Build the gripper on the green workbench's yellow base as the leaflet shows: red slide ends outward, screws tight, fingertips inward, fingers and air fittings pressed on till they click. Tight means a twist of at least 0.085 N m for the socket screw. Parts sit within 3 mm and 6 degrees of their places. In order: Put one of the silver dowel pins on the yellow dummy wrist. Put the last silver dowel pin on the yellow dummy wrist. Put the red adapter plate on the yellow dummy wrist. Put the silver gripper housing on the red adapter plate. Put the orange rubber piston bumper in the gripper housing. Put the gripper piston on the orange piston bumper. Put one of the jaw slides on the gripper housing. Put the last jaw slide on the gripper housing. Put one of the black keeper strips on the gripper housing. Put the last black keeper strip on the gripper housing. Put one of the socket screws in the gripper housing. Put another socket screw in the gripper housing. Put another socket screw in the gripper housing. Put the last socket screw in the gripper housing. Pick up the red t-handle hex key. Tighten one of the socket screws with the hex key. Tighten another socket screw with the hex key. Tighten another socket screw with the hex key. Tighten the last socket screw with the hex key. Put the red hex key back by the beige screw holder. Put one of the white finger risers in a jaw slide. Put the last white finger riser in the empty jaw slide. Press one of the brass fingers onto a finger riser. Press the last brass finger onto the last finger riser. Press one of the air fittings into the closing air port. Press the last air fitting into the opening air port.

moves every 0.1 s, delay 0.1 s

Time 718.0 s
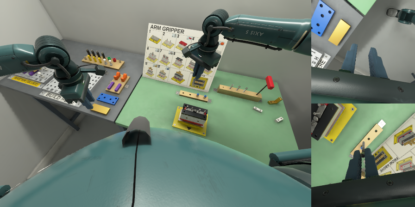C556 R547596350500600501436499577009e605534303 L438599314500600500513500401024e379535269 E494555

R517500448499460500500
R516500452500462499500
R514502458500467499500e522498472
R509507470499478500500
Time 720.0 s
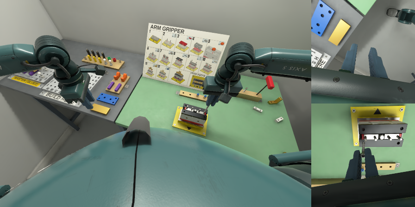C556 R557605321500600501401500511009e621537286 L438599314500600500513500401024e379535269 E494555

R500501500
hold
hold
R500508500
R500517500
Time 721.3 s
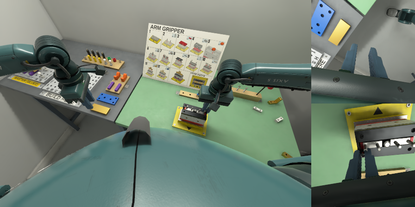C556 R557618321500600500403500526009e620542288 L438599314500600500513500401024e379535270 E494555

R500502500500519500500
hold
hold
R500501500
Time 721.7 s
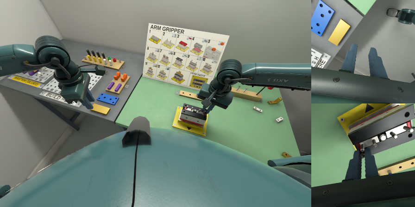C556 R557618321500600500413500550009e620541288 L438599314500600500513500401024e379535270 E494555

R500500500500500500515
R500500500500500500508
hold
hold
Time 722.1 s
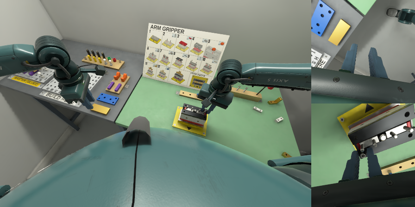C556 R557618321500600500414500550017e620541288 L438599314500600500513500401024e379535269 E494555

hold
hold
R506486505500507500500
R514475511500515500503
R527480520500527500500
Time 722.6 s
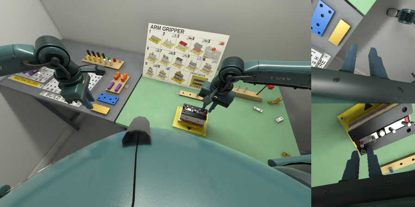C556 R558616322500600500415500553017e620541287 L438599314500600500513500401024e379535269 E494555

R538493528500537500500
R543499533500542500500
R544500533500543500504
R544500533501543499500
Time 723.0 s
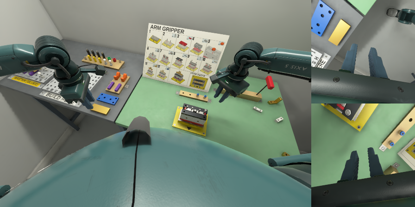C556 R571611332500600500450500586020e624539282 L438599314500600500513500401024e379535269 E494555

R544502533501543499503
R544505533500542500500
R543509533500542500500e494500510
R543513533501543499500
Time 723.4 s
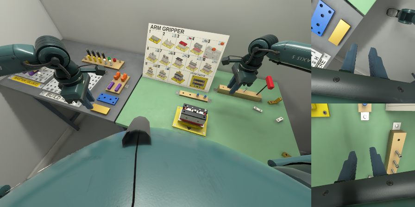C556 R592612348499600500518500598027e624540282 L438599314500600500513500401024e379535269 E494555

R541515532501542499503
R535517527501536499500
R527515522501528499500
R516509513501516499500
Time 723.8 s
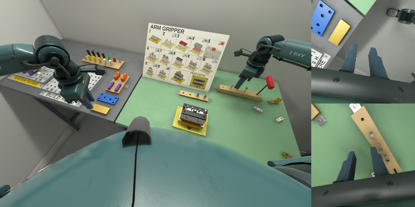C556 R607617359500600500564500577030e619542288 L438599314500600500513500401024e379535269 E494555

hold
R500501500500500500500
R500501500500500500500
hold
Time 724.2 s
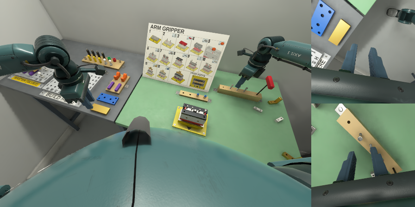C556 R611619363500600500575500567030e617543291 L438599314500600500513500401024e379535269 E494555

R498501501
R492505508
R487510514
R488513513
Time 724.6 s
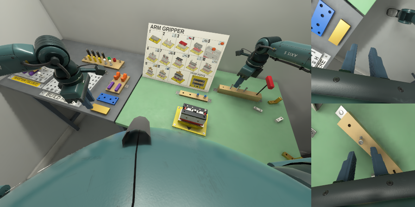C556 R609621365500600501575500567030e616544292 L438599314500600500513500401024e379535270 E494555

R494513507
R499508502
hold
R500500500
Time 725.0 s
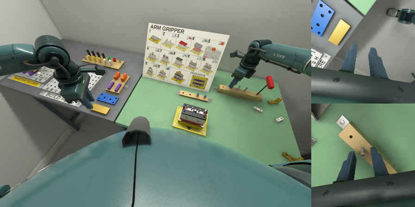C556 R607625367500600501575500567030e611547296 L438599314500600500513500401024e379535269 E494555

R500500500500499500470
R500500500
R500500500500500500500
hold
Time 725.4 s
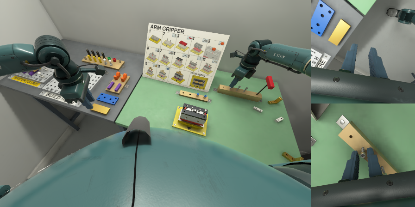C556 R607625367500600501574500567013e611547296 L438599314500600500513500401024e379535269 E494555

hold
hold
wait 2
R500491500
R500479500
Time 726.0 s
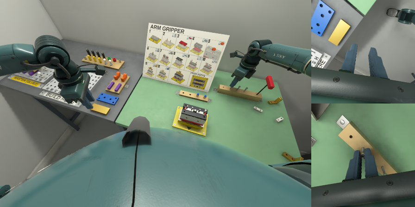C556 R607625367500600501574500567008e611547296 L438599314500600500513500401024e379535269 E494555

R499463500500503500500
R498451500500506500500
R497444499500509500500
R497441498500512500500
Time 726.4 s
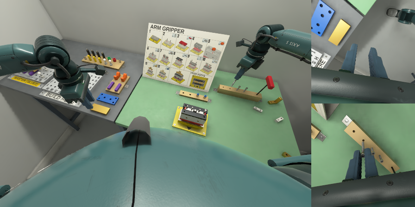C556 R606608367500600501578499563008e614541294 L438599314500600500513500401024e379535269 E494555

R493442496500512500500e505477495 Le500500499
R487445493499512500500
R475454486499512500500
R464466480499512500500
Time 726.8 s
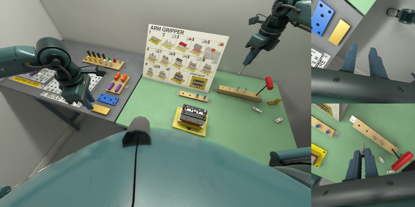C556 R602586365500600501588499548008e617533292 L438600314500600500513500401024e379536269 E494555

R455479475500512500500
R450491473500512500500
R448499472500513501500
R447501472499513501500e497497503
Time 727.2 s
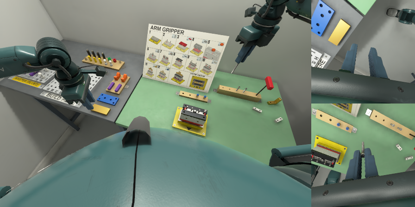C556 R586578356501600501594499534008e619530289 L438600314500600500513500401024e379536269 E494555

R447504472499512501500e494497507
R447507472500512501500e492496509
R448513472500512501500e489500513
R451519473499512500500e485503517
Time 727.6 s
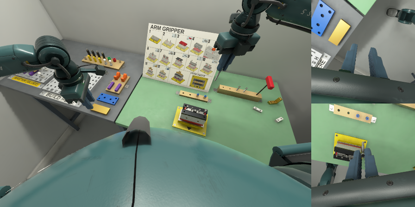C556 R561579342500600502599500514008e617528291 L438599314500600500513500401024e379535269 E494555

R454527475499512500500e484505518
R457532477500512501500
R463531480500511501500
R471527484500509501500
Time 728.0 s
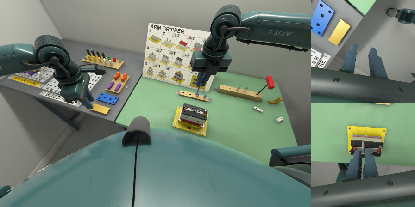C556 R543590332500600501600500497008e610530298 L438599314500600500513500401024e379535269 E494555

R481523490500506501500
R491519495
R497511498
hold
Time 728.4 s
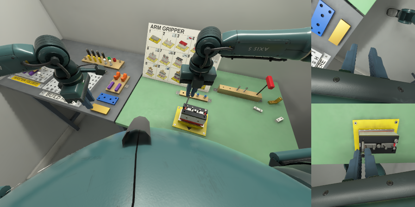C556 R536599328500600501599500489008e605534303 L438599314500600500513500401024e379535269 E494555

hold
R501503501500500499500
R501506503500500498500
R500507502
R500506501
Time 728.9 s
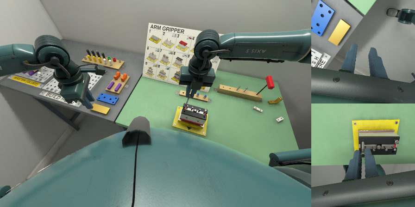C556 R536601329501600501599499490008e605535303 L438599314500600500513500401024e379535269 E494555

R501505500
R501505500
R500505499
R500504499
